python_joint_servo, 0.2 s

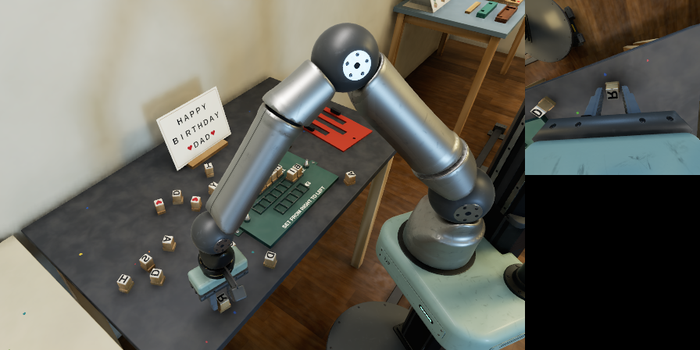R joints 26 38 22 110 -23 36 -95, 519 -76 23, 0 0 -100, 96 26 0, 34. Torso joints 486. Base. Camera 594 367 786, -26 -69 -68, -93 36 0
arm.servo_j([0.460, 0.672, 0.381, 1.925, -0.405, 0.624, -1.658])
arm.gripper.move(0.034)
torso.move(0.486)
base.move(0.000, 0.000, 0.000)

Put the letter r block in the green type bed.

arm.servo_j([0.457, 0.678, 0.378, 1.925, -0.408, 0.617, -1.655])
